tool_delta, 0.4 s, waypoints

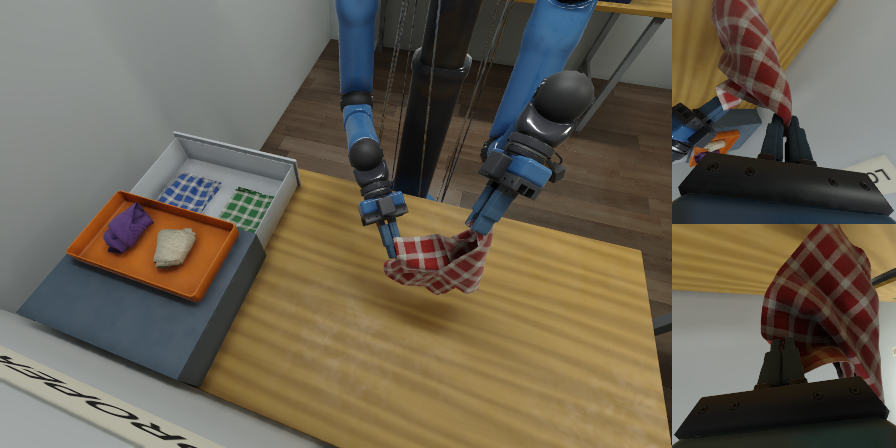R 102 637 332, 26 43 -86, 96 -1 28, 6. L 223 482 301, -47 68 -56, 18 -55 -82, 10. Base. Camera 885, -3 84 54, 100 4 0

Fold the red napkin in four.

R467474450510512505498 L504483507505498474498 B500500500
